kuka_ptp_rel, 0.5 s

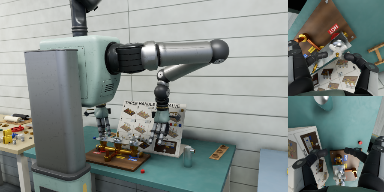R joints 99 58 -124 140 -69 -18 -12, 316 -256 137, 1 0 -100, -100 0 -1, 39, tips 0 -29 129, 23 100 131, 0 27 131, -23 103 129. L joints 91 29 -116 135 -69 -16 57, 310 114 128, -1 -3 -100, 71 70 -3, 38, tips 0 29 129, 23 -98 133, 0 -27 130, -23 -100 132. Torso joints 825. Base. Camera -732 -697 545, 88 45 -17, 45 -89 -4

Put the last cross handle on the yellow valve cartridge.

R: PTP_REL {A1 -0.02, A2 -0.16, A3 -0.51, A4 -0.24, A5 0.48, A6 -0.28, A7 -0.24}
R: GRIP(38.7)
L: PTP_REL {A1 2.90, A2 17.62, A3 -4.85, A4 6.40, A5 1.31, A6 -1.86, A7 -9.35}
L: GRIP(37.8)
SET_torso({t1 2.1})
